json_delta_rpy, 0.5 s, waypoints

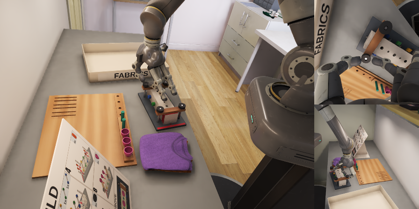R 520 -171 86, 0 0 -100, -87 49 0, 27, tips 0 -26 158, 30 124 157, 0 24 161, -30 124 157. Camera 367 574 588, 10 -77 -62, -96 -23 14

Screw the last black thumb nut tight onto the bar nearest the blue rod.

{"arm": {"position": {"x": -0.2, "y": 0.4, "z": 0.0}, "rotation": {"roll": 0.0, "pitch": 0.0, "yaw": -0.3}, "grip": 0.10, "thumb": {"thumb_x": 0.0, "thumb_y": 5.0, "thumb_z": 0.0}, "index": {"index_x": 0.0, "index_y": 0.3, "index_z": -0.1}, "middle": {"middle_x": 0.0, "middle_y": -6.0, "middle_z": 0.0}, "ring": {"ring_x": 0.0, "ring_y": -0.2, "ring_z": 0.3}}}
